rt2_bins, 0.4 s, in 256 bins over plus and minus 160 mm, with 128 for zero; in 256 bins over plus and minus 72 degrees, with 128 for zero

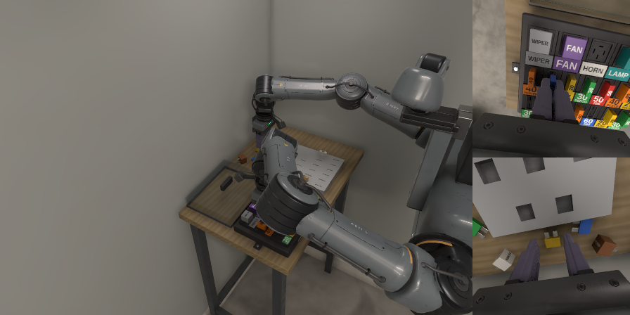R 678 -309 54, 7 -1 -100, 12 99 0, 39. L 492 55 85, 0 0 -100, -11 -99 0, 8. Base. Camera 170 738 948, 40 -66 -64, -88 -47 -7

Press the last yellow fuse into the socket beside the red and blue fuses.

0 130 127 115 128 128 128 149 127 128 125 128 128 128 255 128 128 128
